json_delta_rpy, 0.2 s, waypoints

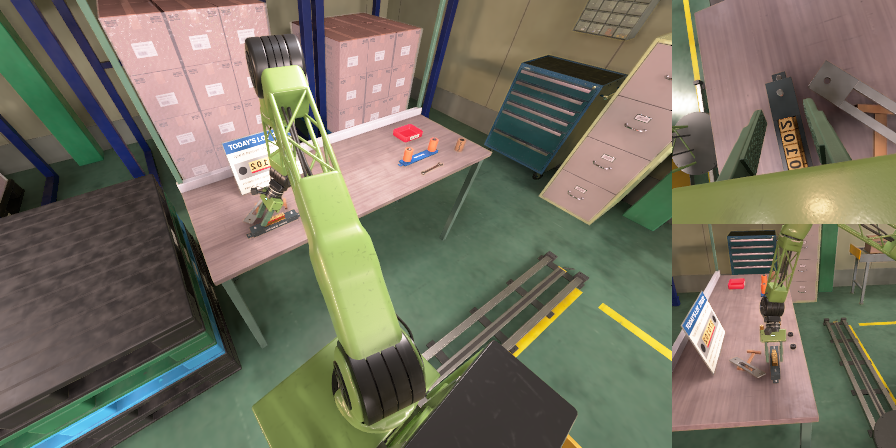R 822 -91 58, 7 58 -81, 99 -12 -1, 49. Base. Camera 3 145 886, 53 -42 -73, -62 -78 0

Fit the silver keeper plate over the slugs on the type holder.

{"arm": {"position": {"x": 4.7, "y": -1.6, "z": 9.4}, "rotation": {"roll": -2.1, "pitch": 2.1, "yaw": -5.1}, "grip": 0.53}}
